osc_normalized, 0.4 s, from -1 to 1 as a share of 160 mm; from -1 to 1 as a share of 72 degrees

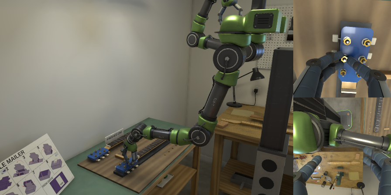R 222 -273 1747, -17 4 -98, 99 0 -17, 90, tips 0 -54 146, 12 53 147, -12 53 147. L 590 253 928, 1 0 -100, 100 -6 1, 5, tips 0 18 145, 12 -6 146, -12 -2 145. Base. Camera -156 1220 1672, 53 -81 -27, -84 -55 1

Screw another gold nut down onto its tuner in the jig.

[0.000, -0.003, 0.000, 0.000, 0.000, 0.000, -0.43, 0.000, 0.000, 0.000, 0.000, 0.000, 0.000, 0.000, 0.000, 0.000, -0.010, -0.007, -0.002, -0.002, 0.009, -0.317, 1.00, 0.000, 0.000, 0.000, 0.000, 0.000, 0.000, 0.000, 0.000, 0.000, 0.000, 0.000, 0.000]
